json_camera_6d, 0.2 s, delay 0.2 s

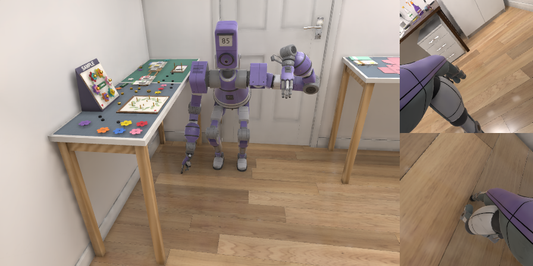R -68 292 2201, 48 79 39, -84 29 46, 0, tips 33 78 95, 24 132 109, 5 40 64, -10 38 58. L 460 -226 1527, 5 88 48, 18 -48 86, 96, tips 15 12 123, 21 -106 124, 4 -106 125, -13 -107 122. Base. Camera 1346, -5 -88 -48
{"right": {"position": [-0.068, 0.292, 2.201], "rotation": [-0.248, 0.542, -0.803, -0.842, 0.289, 0.456], "gripper": 0.000, "thumb": [0.033, 0.078, 0.095], "index": [0.024, 0.132, 0.109], "middle": [0.005, 0.040, 0.064], "ring": [-0.010, 0.038, 0.058]}, "left": {"position": [0.460, -0.226, 1.527], "rotation": [-0.982, -0.045, 0.184, 0.184, -0.478, 0.859], "gripper": 0.096, "thumb": [0.015, 0.012, 0.123], "index": [0.021, -0.106, 0.124], "middle": [0.004, -0.106, 0.125], "ring": [-0.013, -0.107, 0.122]}, "base": [0.000, 0.000, 0.000]}

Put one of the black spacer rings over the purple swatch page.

{"right": {"position": [-0.050, 0.294, 2.195], "rotation": [-0.246, 0.541, -0.804, -0.829, 0.313, 0.464], "gripper": 0.000, "thumb": [0.033, 0.079, 0.095], "index": [0.024, 0.131, 0.110], "middle": [0.005, 0.040, 0.064], "ring": [-0.010, 0.038, 0.059]}, "left": {"position": [0.460, -0.226, 1.527], "rotation": [-0.982, -0.046, 0.184, 0.184, -0.478, 0.859], "gripper": 0.096, "thumb": [0.015, 0.012, 0.123], "index": [0.021, -0.106, 0.124], "middle": [0.004, -0.106, 0.125], "ring": [-0.013, -0.107, 0.122]}, "base": [0.000, 0.000, 0.000]}
